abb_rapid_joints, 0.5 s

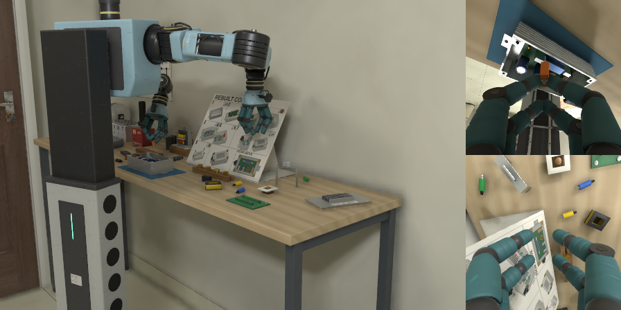R joints 100 105 -112 135 80 -83 -120, 303 -378 181, 0 0 -100, -87 49 0, 22, tips 19 -19 131, 19 19 131, -19 19 131, -19 -19 131. L joints 90 28 -117 103 -68 69 -12, 318 70 113, -44 -6 -89, 21 -98 -4, 2, tips 18 10 129, 19 -8 130, -19 -5 130, -19 4 130. Torso joints 813. Base. Camera -1197 -1167 461, 84 49 -21, 50 -86 -1
T_ROB_R: MoveAbsJ [99.7,104.7,-111.5,134.6,79.7,-83.1,-119.9], vmax, fine, tool0;
T_ROB_R: g_MoveTo 21.9;
T_ROB_R: Set_thumb [18.8,-19.3,130.7];
T_ROB_R: Set_index [18.6,18.8,130.9];
T_ROB_R: Set_middle [-18.6,19.3,131.5];
T_ROB_R: Set_ring [-18.6,-19.4,131.4];
T_ROB_L: MoveAbsJ [89.9,27.8,-117.0,102.9,-68.1,69.0,-12.0], vmax, fine, tool0;
T_ROB_L: g_MoveTo 1.8;
T_ROB_L: Set_thumb [18.0,10.0,129.4];
T_ROB_L: Set_index [18.6,-8.0,130.2];
T_ROB_L: Set_middle [-18.6,-5.2,129.9];
T_ROB_L: Set_ring [-18.6,3.9,130.5];
Set_torso [813.4];
Set_base [0.0,0.0,0.0];

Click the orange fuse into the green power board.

T_ROB_R: MoveAbsJ [99.7,104.7,-111.5,134.8,79.7,-83.1,-119.7], vmax, fine, tool0;
T_ROB_R: g_MoveTo 21.5;
T_ROB_R: Set_middle [-18.6,20.0,131.4];
T_ROB_R: Set_ring [-18.6,-20.2,131.3];
T_ROB_L: MoveAbsJ [81.4,5.7,-116.5,94.4,-67.6,79.6,-27.1], vmax, fine, tool0;
T_ROB_L: g_MoveTo 0.0;
T_ROB_L: Set_thumb [18.1,-17.0,113.4];
T_ROB_L: Set_index [19.6,32.0,96.2];
T_ROB_L: Set_middle [-18.6,32.8,96.5];
T_ROB_L: Set_ring [-18.6,-35.3,94.9];
Set_base [-0.1,0.0,0.0];
